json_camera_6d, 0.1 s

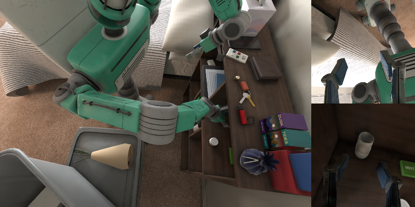R 393 86 740, 81 31 50, -11 91 -40, 54. L 178 -248 668, -46 9 88, -60 70 -38, 62. Base. Camera 1582, 3 -39 -92
{"right": {"position": [0.393, 0.086, 0.740], "rotation": [0.580, -0.273, -0.768, -0.106, 0.909, -0.403], "gripper": 0.054}, "left": {"position": [0.178, -0.248, 0.668], "rotation": [0.657, 0.706, 0.265, -0.599, 0.702, -0.384], "gripper": 0.062}, "base": [0.000, 0.000, 0.000]}

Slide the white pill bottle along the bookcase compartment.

{"right": {"position": [0.415, 0.089, 0.740], "rotation": [0.577, -0.271, -0.770, -0.108, 0.910, -0.401], "gripper": 0.054}, "left": {"position": [0.178, -0.249, 0.668], "rotation": [0.657, 0.705, 0.266, -0.599, 0.703, -0.384], "gripper": 0.062}, "base": [0.000, 0.000, 0.000]}
